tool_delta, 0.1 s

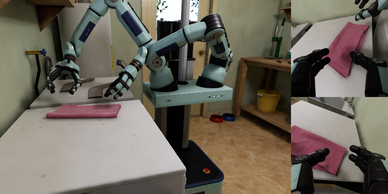R -389 240 864, 7 58 -82, -93 -25 -26, 59, tips 0 -42 177, 15 40 178, -15 40 178. L -166 268 882, -57 57 -58, -55 26 79, 59, tips 0 42 176, 15 -40 178, -15 -40 178. Camera 346, 0 31 95, 100 1 0

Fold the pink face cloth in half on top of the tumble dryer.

R518508482501500503501t500500500i500500500m500500500 L506502487491503503501t500500500i500499500m500500500
